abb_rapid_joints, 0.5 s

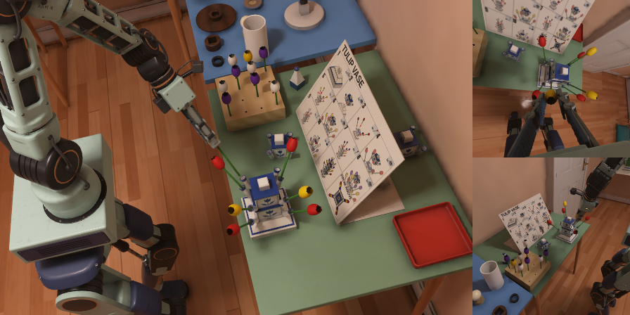R joints -54 11 -14 139 -49 38 57, 360 99 228, 36 -36 -86, 33 -81 48, 27. Torso joints 411. Base. Camera 407 -663 1212, 0 57 -82, 97 -19 -13
MoveAbsJ [-54.2,11.3,-14.0,139.5,-48.9,38.0,57.0], vmax, fine, tool0;
g_MoveTo 26.6;
Set_torso [411.4];
Set_base [0.0,0.0,0.0];

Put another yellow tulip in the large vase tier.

MoveAbsJ [-54.3,12.8,-14.8,140.4,-52.4,35.2,60.3], vmax, fine, tool0;
g_MoveTo 21.9;
